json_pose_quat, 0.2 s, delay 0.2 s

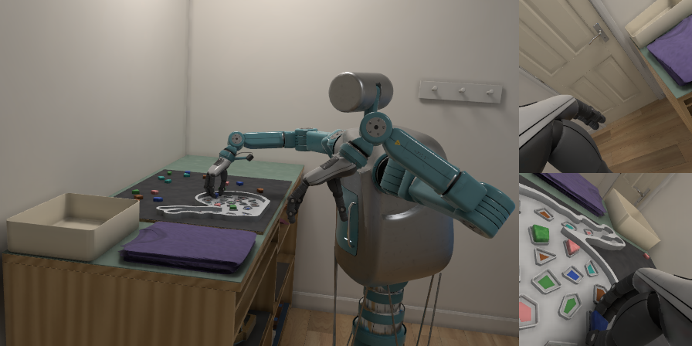R 504 -498 887, 1 0 -100, 81 58 1, 21, tips 16 28 125, 24 64 125, 7 62 125. L 369 441 1079, 0 0 -100, -100 0 0, 96, tips 15 12 123, 21 -106 124, 4 -106 125. Base. Camera 694 1527 1406, -17 -96 -21, -99 16 5
{"right": {"position": [0.504, -0.498, 0.887], "rotation": [0.004, 0.456, 0.890, 0.001], "gripper": 0.021, "thumb": [0.016, 0.028, 0.125], "index": [0.024, 0.064, 0.125], "middle": [0.007, 0.062, 0.125]}, "left": {"position": [0.369, 0.441, 1.079], "rotation": [0.000, 0.707, -0.707, 0.000], "gripper": 0.096, "thumb": [0.015, 0.012, 0.123], "index": [0.021, -0.106, 0.124], "middle": [0.004, -0.106, 0.125]}, "base": [0.000, 0.000, 0.000]}

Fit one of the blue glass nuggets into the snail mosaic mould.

{"right": {"position": [0.503, -0.499, 0.883], "rotation": [0.001, 0.456, 0.890, -0.001], "gripper": 0.026, "thumb": [0.016, 0.025, 0.124], "index": [0.024, 0.067, 0.125], "middle": [0.007, 0.066, 0.125]}, "left": {"position": [0.369, 0.441, 1.080]}}
